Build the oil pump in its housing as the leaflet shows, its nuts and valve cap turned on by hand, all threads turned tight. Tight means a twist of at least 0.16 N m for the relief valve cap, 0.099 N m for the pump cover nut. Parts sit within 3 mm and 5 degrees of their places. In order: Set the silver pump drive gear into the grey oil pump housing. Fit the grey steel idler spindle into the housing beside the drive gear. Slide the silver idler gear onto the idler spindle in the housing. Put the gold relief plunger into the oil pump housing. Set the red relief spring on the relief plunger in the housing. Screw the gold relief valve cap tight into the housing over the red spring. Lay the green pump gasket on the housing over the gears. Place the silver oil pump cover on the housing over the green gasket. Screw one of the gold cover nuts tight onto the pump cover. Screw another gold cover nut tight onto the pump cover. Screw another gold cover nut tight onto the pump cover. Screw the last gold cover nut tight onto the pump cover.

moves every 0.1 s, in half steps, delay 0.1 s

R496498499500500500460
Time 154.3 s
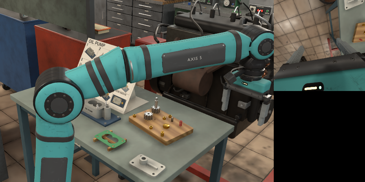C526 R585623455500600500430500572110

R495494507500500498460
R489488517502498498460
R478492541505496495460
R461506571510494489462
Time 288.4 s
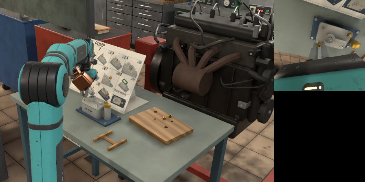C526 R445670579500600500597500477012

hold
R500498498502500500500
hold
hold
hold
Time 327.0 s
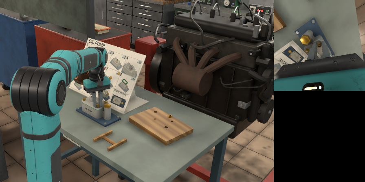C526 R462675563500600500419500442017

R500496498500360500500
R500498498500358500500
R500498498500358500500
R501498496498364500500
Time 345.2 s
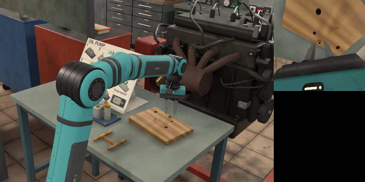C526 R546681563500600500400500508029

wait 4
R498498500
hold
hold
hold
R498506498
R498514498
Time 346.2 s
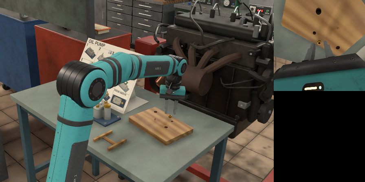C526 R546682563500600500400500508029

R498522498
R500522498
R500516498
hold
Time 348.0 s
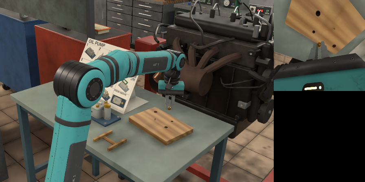C526 R543674563500600500400500499012

R365460508500386500500
R359480521500376502500
R357492533498372502500
R360500543498372502500
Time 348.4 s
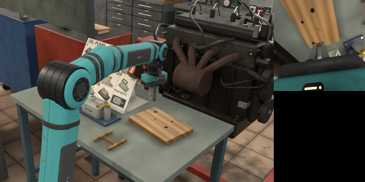C526 R522666564501600500419501441012

R361502550500372502500
R362504556500372502500
R364504558500370502500
R364504558500370502500
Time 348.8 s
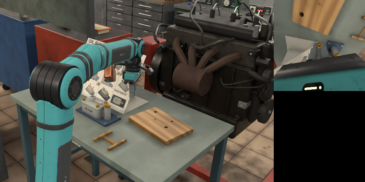C526 R499666572501600500482500402012

R364504558500370502500
R362502554500372502500
R363504550500374500500
R374506544500384500500
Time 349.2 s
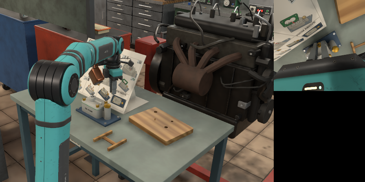C526 R476667582500600500555500416012

R389512536500398500500
R421518524500428502500
R450520513502454502500
R477514503502478502500
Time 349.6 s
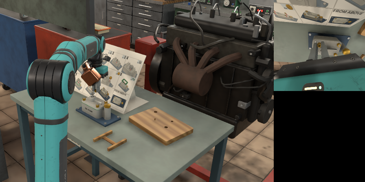C526 R456669589501600499593499464012

hold
hold
hold
hold
hold
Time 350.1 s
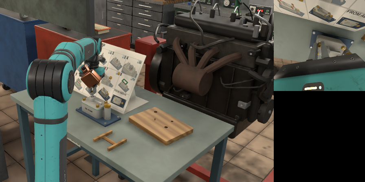C526 R453671589500600500596500473012

hold
hold
R501496496
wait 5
R501502496500498500500
R501506496500496500500
R501510496
R501512496
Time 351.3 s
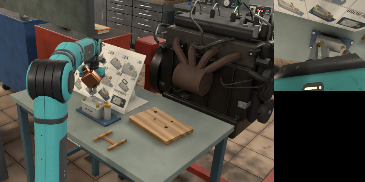C526 R454672589500600500597500474012

R500514498500498500500
R500514498
hold
hold
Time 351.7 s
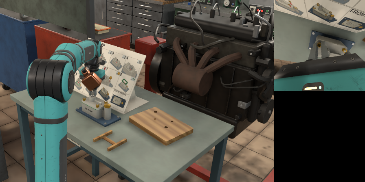C526 R454675589500600500597500475012

hold
R501500496500544500500
R501500496500590500500
R501500496500626500500
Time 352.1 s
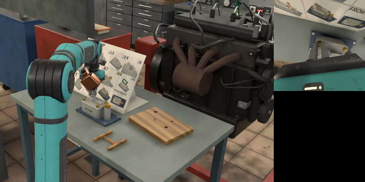C526 R454675589500600500593500465012

R501500496500636500500
R501500496500638500500
R501500496500638500500
R501500496500638500500
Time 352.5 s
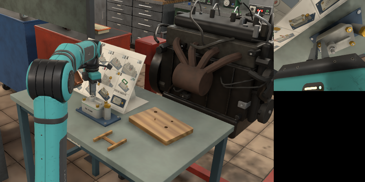C526 R454675589500600500541500409012

R501500496500638500500
R501500496500638500500
R501500496500638500500
R501500496500640500500
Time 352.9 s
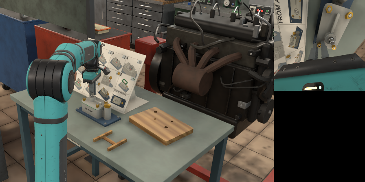C526 R454675589500600499462500407012

R501500496500640500500
R501500496500638500500
R501500496500638500500
R501500496500638500500
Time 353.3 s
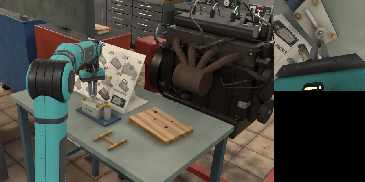C526 R454675589499600499407499464012

R501500496500638500500
R501500496500638498500
R501500496500638498500
R501500496498640500500
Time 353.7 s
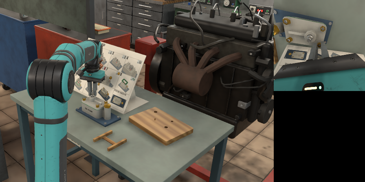C526 R453675589499600500409499542012

R501500496498640500500
R501500496498638500500
R500500498498638500500
R500500498498638500500
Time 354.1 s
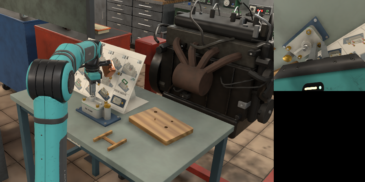C526 R453675589499600500468499595012

R501500496498638500500
R501500496498638500500
R501500496498638500500
R501500496498638500500
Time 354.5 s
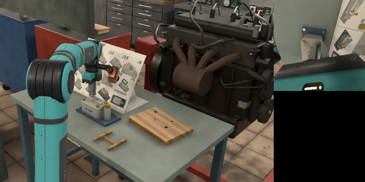C526 R453675589499600501547500588012

R501500496498638500500
R501498496498638500500
R501498496498612500500
R501498496498568500500
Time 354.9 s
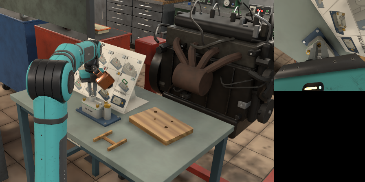C526 R453675589500600501596500528012

hold
hold
hold
R501498496500500500510
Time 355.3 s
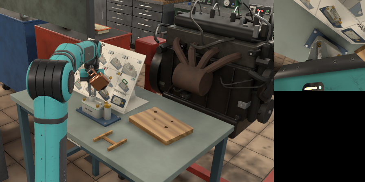C526 R453675589500600500600500508012

R501498496500500500505
hold
R500498498500470500500
R500498498500426500500
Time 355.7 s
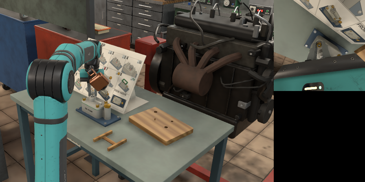C526 R454675589500600500600500508017

R500498498500386500500
R500496498500366500500
R498496498500360500500
R498496498500358500500
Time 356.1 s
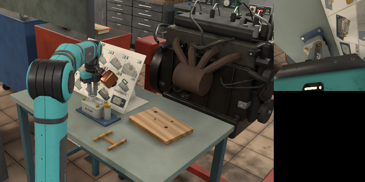C526 R454675589500600500575500566017

R498496498502358500500
R501496496502360500500
R501496496502360500500
R501498496502360498500
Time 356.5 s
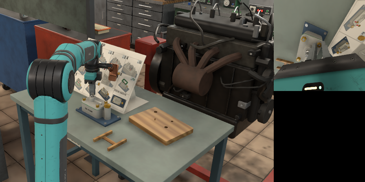C526 R454675589499600500502500600017

R500498498502360498500
R500496498502360498500
R500496498500360500500
R500496498500358500500
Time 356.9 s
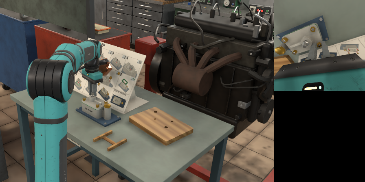C526 R454675589500600500427500569017

R500498498500358500500
R500496498500360500500
R501496496500360500500
R501496496500360500500
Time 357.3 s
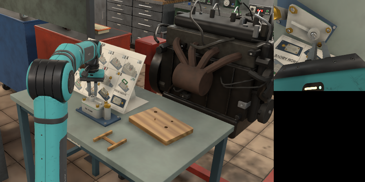C526 R454675589500600500400500493017

R501498496500360500500
R498496498500360500500
R498496498500360500500
R500496498500358500500
